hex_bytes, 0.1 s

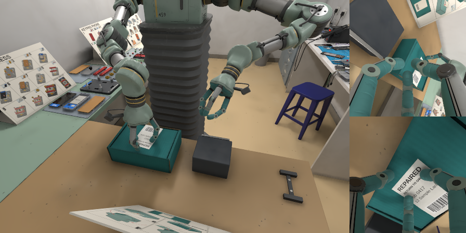R -137 465 472, -2 99 -10, 25 11 96, 50, tips 0 -33 147, 29 14 147, -29 19 147. L 93 390 520, -55 59 -59, -17 -77 -61, 14, tips 0 15 147, 13 -7 147, -13 -8 147. Base. Camera 555, -3 61 79, 100 4 0

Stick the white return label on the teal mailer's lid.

7F87E180082C7F57B2A3F800800800800800800800800800800800800800800800E61800800800800800800800800800800800800
